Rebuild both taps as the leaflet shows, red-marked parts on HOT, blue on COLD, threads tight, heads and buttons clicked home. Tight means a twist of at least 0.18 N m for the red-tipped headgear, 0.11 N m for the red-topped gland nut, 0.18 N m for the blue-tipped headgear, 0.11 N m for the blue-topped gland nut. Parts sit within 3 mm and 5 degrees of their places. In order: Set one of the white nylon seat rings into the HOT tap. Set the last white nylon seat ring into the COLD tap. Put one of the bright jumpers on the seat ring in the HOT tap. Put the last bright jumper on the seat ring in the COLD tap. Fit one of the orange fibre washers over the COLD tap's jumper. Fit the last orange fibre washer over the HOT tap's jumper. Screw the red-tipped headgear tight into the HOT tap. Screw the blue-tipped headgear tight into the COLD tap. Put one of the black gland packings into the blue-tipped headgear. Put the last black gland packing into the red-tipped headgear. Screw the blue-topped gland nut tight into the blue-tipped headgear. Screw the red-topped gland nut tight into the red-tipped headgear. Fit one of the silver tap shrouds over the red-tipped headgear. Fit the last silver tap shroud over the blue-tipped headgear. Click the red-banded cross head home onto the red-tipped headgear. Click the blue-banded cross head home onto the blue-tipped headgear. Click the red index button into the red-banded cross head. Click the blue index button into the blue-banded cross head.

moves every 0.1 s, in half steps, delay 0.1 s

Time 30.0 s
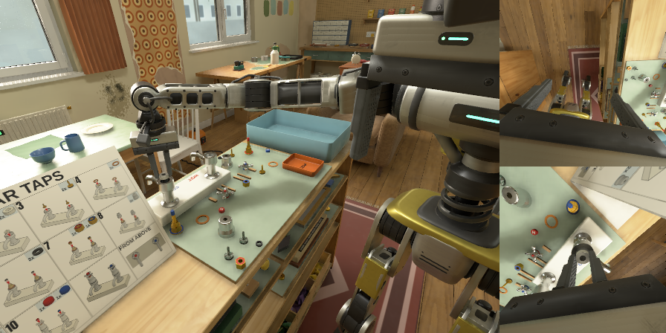C530 R439596405500600500405500468024e506549431 L539536303500600500438500578110e604492273

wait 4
R501510502
R501518502
R501518502
R500512500
R500508500
hold
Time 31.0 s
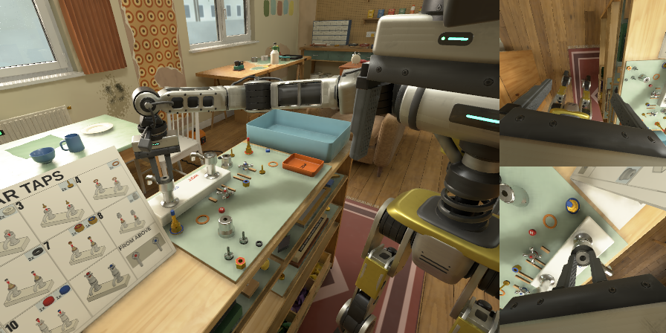C530 R439599405500600500405500468024e506550431 L539536303500600500438500578110e604492273

hold
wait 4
R500502500500500500510
R500502500500500500506
hold
hold
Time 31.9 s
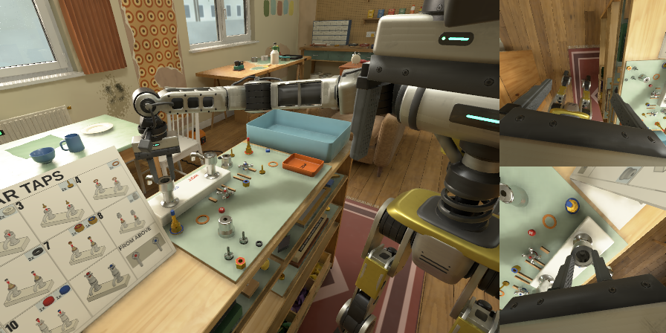C530 R439599405500600500405500468030e506550431 L539536302500600500438500578110e604492273

hold
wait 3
R505490513
R514478531500500500489
R528478562
R541488585
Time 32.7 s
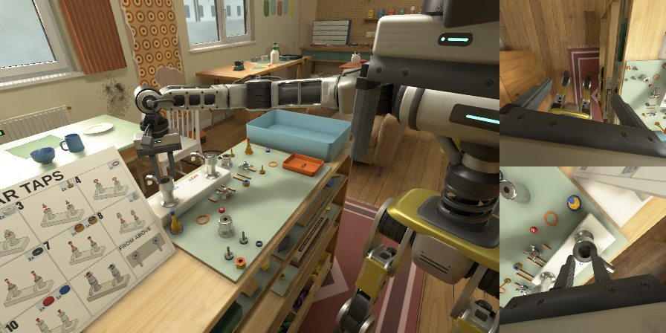C530 R441596410500600500405500468018e509549438 L539536302500600500438500578110e604492273

R548494597
R549496599
R547496600
R547498600
R549498599
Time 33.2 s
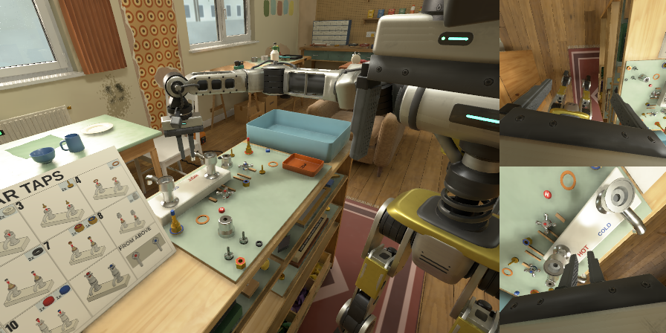C530 R452595433500600500405500468018e521542454 L539536303500600500438500578110e604492273

R549498599
R548498602
R548498602
R549498599e548478524
R549498599
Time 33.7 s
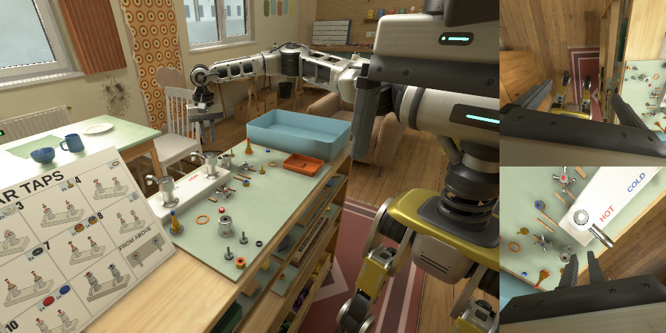C530 R466594463500600500405500468018e539530466 L539536303500600500438500578110e604492273

R547502600
R546512598
R541536585
R534560571
R520576546
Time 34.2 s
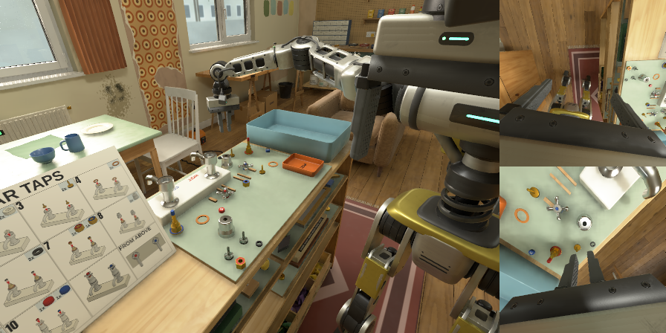C530 R478600488500600500405500468018e545529469 L539536302500600500438500578110e604492273

R508580521
R501564504
R500540500
R500520500
R500510500
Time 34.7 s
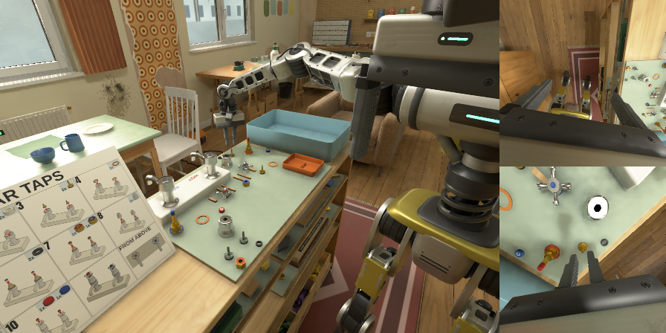C530 R479615493500600500405500468018e542533468 L539536303500600500438500578110e604492273

R500504500
hold
hold
hold
R500518500
R500534500
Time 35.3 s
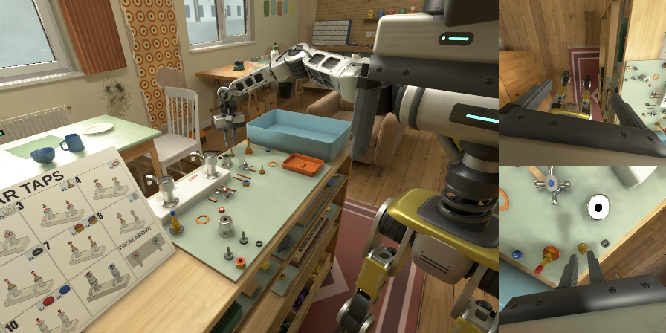C530 R479617493500600500405500468018e541534467 L539536303500600500438500578110e604492273

R499534498
R500524500
R500514500
R500508500
hold
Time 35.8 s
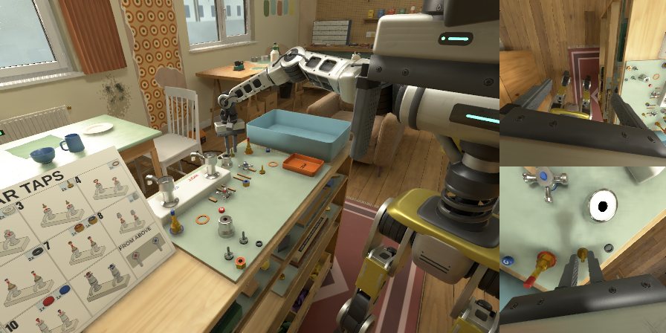C530 R479623493500600500405500468018e538536466 L539536303500600500438500578110e604492273

R500502500
R500500500500500500482
R500500500
hold
hold
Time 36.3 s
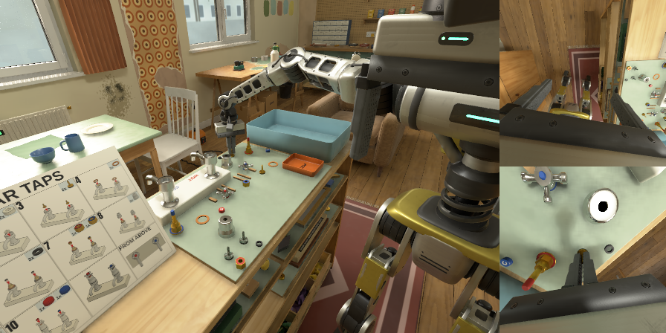C530 R479624493500600500405500468004e538536466 L539536303500600500438500578110e604492273

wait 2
R499480498
R498458494
R494440472e528484513
R486432447e530478510
R479436429
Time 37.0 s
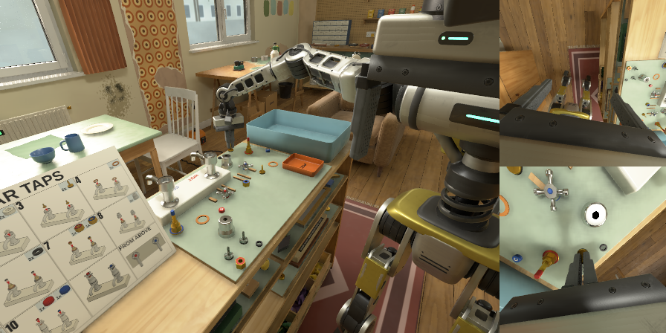C530 R478614488500600500405500468004e542533468 L539536303500600500438500578110e604492273

R477444419
R474450411
R476452411
R476454411
R474454411
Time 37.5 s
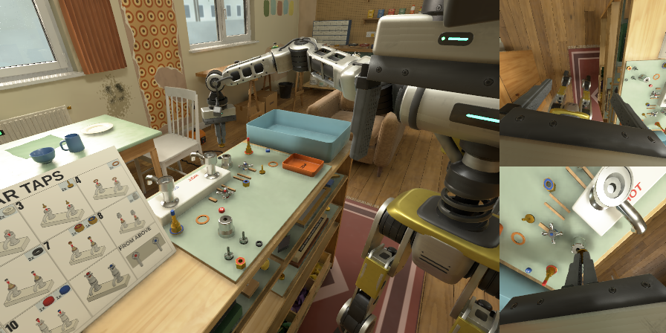C530 R472598464500600500405500468004e542529468 L539536303500600500438500578110e604492273

R474456409
R474462411
R479480424
R484498442
R490510469
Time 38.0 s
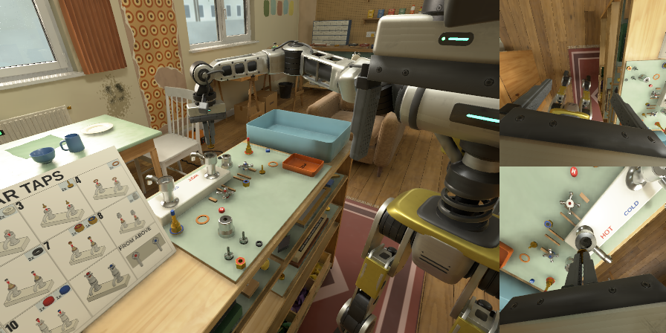C530 R466591443500600500405500468004e535532464 L539536302500600500438500578110e604492273

R496514491
R500510500
R500504500
hold
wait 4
R500508500
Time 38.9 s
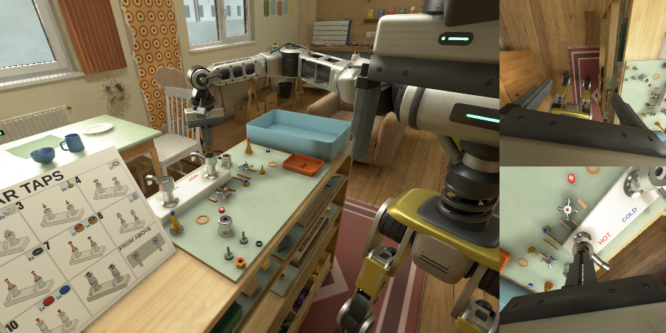C530 R466593441500600500405500468004e534533464 L539536303500600500438500578110e604492273

R500516500
R500520500
R500520500
R500516500
R500510500500500500510
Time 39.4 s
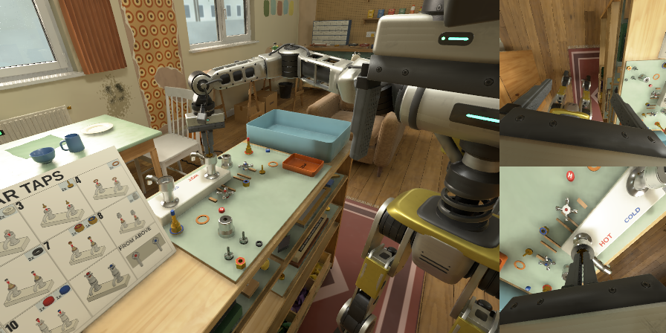C530 R465597441500600500405500468004e534533463 L539536303500600500438500578110e604492273

R500504500
hold
hold
hold
hold
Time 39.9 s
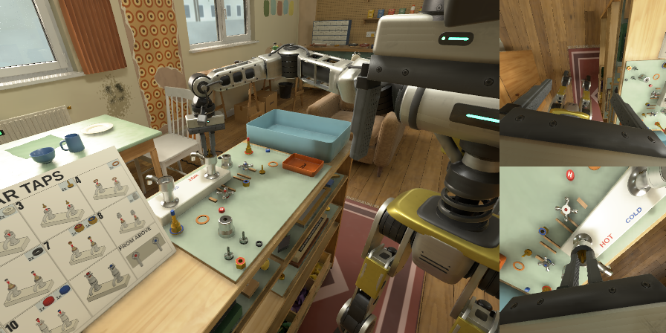C530 R465598441500600500405500468014e533533463 L539536303500600500438500578110e604492273

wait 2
R503480501e506506504
R512462504500500500504e516496509
R544466515e542476520
R577486526e572460530
R594508532e587458531
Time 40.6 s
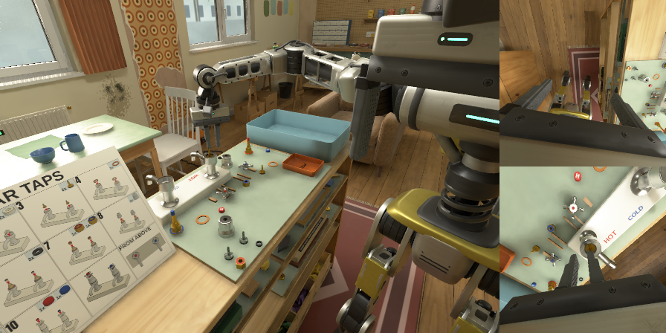C530 R472592444500600500405500468018e538531466 L539537302500600500438500578110e604492273

R598524533e588462524
R598530533e588468518
R596532532e584474513
R591542531e576480507
R584554530e563488503
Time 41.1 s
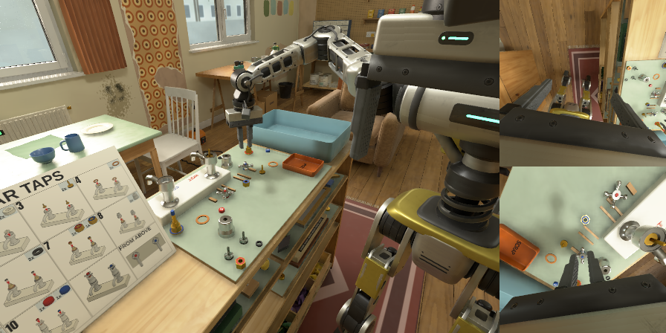C530 R500601453500600500405500468018e565521472 L539536303500600500438500578110e604492273

R562564521
R539566513
R517554506
R505536502
R500518500
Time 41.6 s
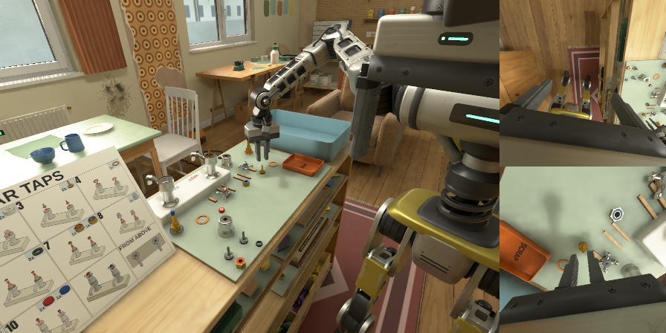C530 R510615457500600500405500468018e569521473 L539536303500600500438500578110e604492273

R498508501
R498504501
hold
hold
hold
R500516500
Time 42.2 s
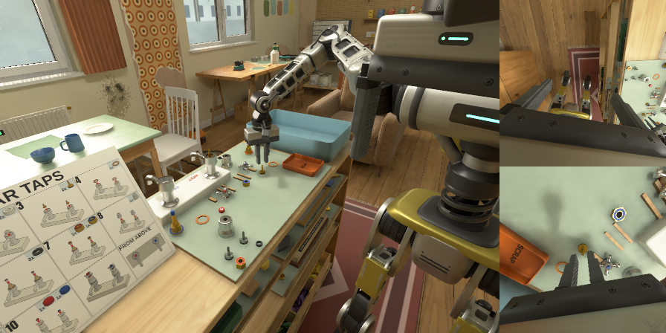C530 R509617457500600500405500468018e567522473 L539536303500600500438500578110e604492273

R500532500
R498534501
R500526500e490514502
R500516500
R500508500
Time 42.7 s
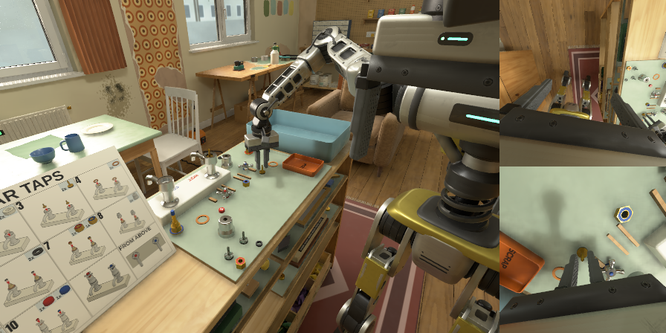C530 R509623457500600500405500468018e564524473 L539536303500600500438500578110e604492273

hold
hold
R500500500500500500482
hold
hold
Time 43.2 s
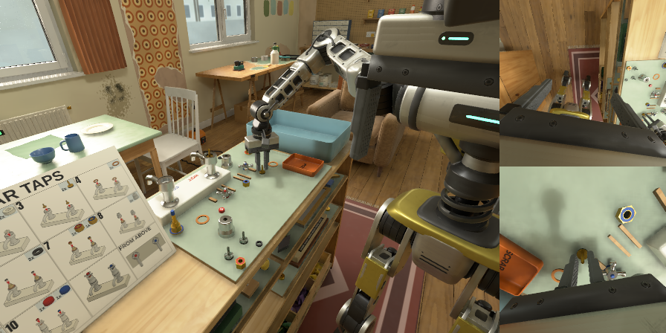C530 R509624457500600500405500468007e564524473 L539536303500600500438500578110e604493273

hold
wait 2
R491484493
R476466483
R452458465
R431458449
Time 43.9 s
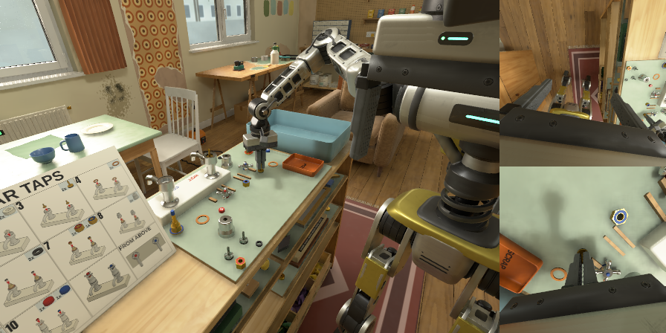C530 R506619454500600500405500468004e562524473 L539536303500600500438500578110e604493273

R420458443e440526493
R418460442
R415460441
R417462440
R417462440
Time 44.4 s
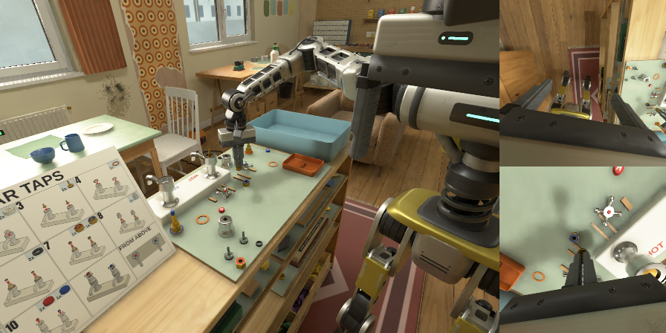C530 R487609440500600500405500468004e548529470 L539536303500600500438500578110e604492273

R417462440
R415462441
R415460441
R417460440
R417462440
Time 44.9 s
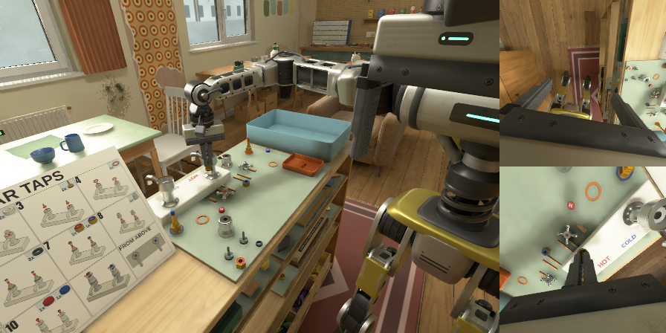C530 R462598422501600500405500468004e523541456 L539536303500600500438500578110e604492273

R417464440
R418468442
R427482449
R441498458
R465512477
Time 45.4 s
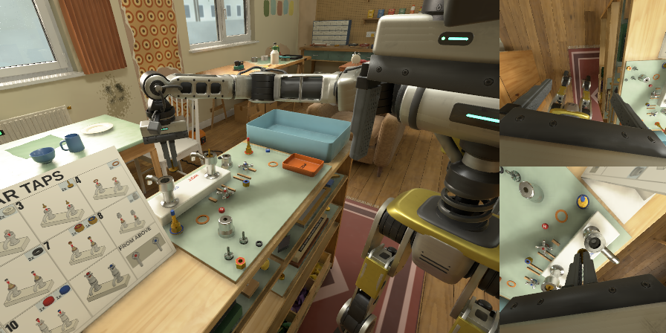C530 R443590408501600500405501468004e508546437 L539536302500600500438500578110e604492273

R489518494
R499512503
hold
hold
hold
hold
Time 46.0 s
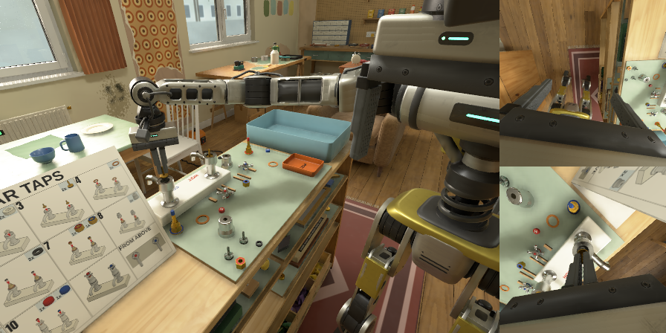C530 R439593405500600500405500468004e506547431 L539536303500600500438500578110e604492273

hold
hold
R500510500
R500518500e501496504
R500520500e501496504
R500516500e501502502
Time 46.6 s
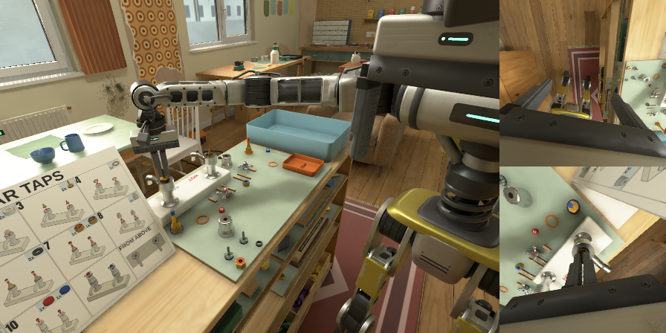C530 R439596405500600500405500468004e506546431 L539536303500600500438500578110e604492273

R500516500e503508501
R499512498500500500510
hold
hold
hold
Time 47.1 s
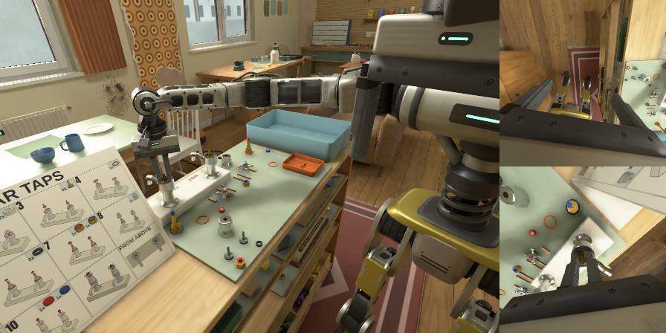C530 R439598405500600500405500468014e506548431 L539536303500600500438500578110e604492273

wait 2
R501478502
R507460497500500500534
R535464485500506500500
R564482471500516500500
R580504467500544500500
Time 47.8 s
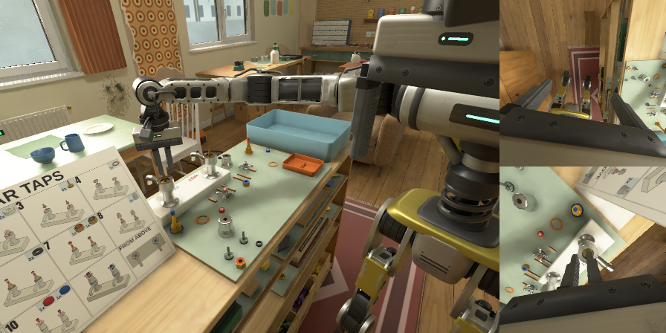C530 R446592402500600500404500473014e508546437 L539536302500600500438500578110e604492273

R581524465500570500500
R571550468499580498500
R557570476499574498500
R537590486499550498500
R519600493500526500500
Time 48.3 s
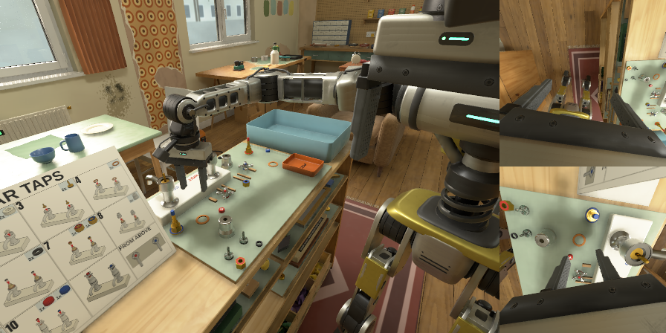C530 R462606395500600501405500532048e514548445 L539536303500600500438500578110e604492273

R505594496498510501500
R501576497
R500550500
R501528502
R500512500
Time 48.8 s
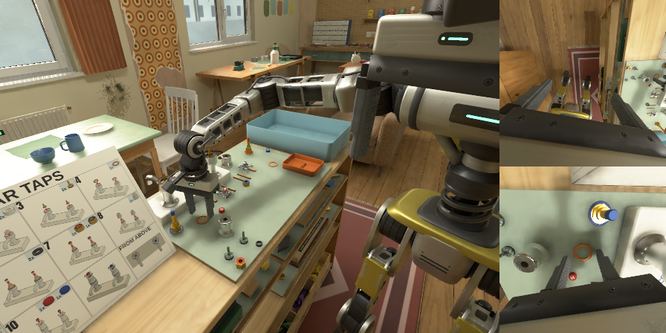C530 R463623395500600500407500537048e514552444 L539536303500600500438500578110e604492273

R500504500
hold
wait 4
R500510500
R500520500
R500520500
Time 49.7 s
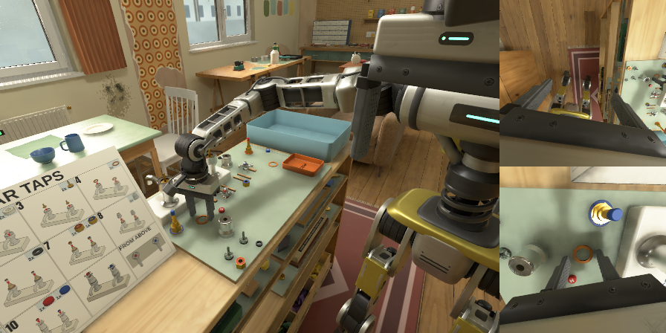C530 R463626395500600500407500537048e513553443 L539536303500600500438500578110e604492273

R500512500
hold
hold
R500500500500500500486
hold
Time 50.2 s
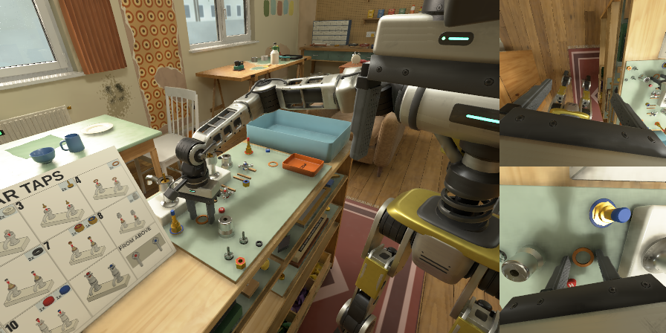C530 R463628395500600500407500537038e513553443 L539536303500600500438500578110e604492273

hold
R498500501500500500493
hold
R500500500500500500504
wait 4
R500478500
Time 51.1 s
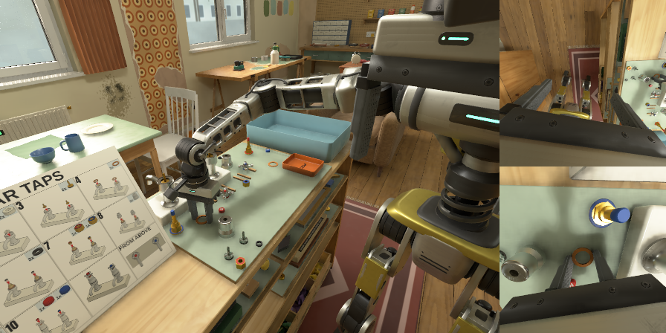C530 R463628395500600500407500536038e513553443 L539536303500600500438500578110e604492273

R500452500
R500422500
R500402500
R493392503502498499500
R481396507502492499500
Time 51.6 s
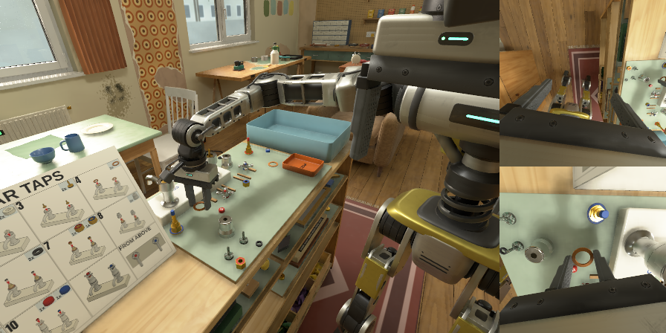C530 R463610395499600500407500536038e514548446 L539536303500600500438500578110e604492273

R458410518499482498500
R436426529499474498500e478484472
R417452536500466500500e470490456
R411476536501464502500
R430512531503470501500
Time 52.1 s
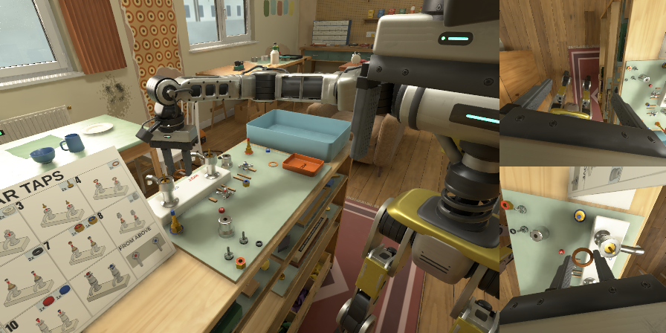C530 R448590401501600499401501515038e508545436 L539536303500600500438500578110e604492273

R453536522503480501500
R475540512501490502500
R491528504
R498514501
hold
